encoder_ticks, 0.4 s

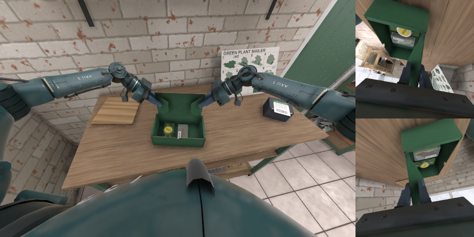R joints 81 33 -89 75 -53 59 -67, 541 -40 171, -6 74 -67, -100 -8 0, 19. L joints 82 51 -91 86 -51 56 -68, 525 152 168, 6 -73 -68, 100 7 1, 20. Torso joints 457. Base. Head 8 48. Camera 107 11 533, 66 9 -74, 13 -99 0
2975,2420,1033,2897,1449,2719,1283,19,2980,2629,1009,3021,1466,2688,1277,20,457,0,0,2048,2136,2593

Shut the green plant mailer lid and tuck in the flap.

2973,2409,1037,2876,1452,2726,1276,10,2979,2619,1012,3000,1470,2698,1269,9,457,0,0,2048,2136,2593
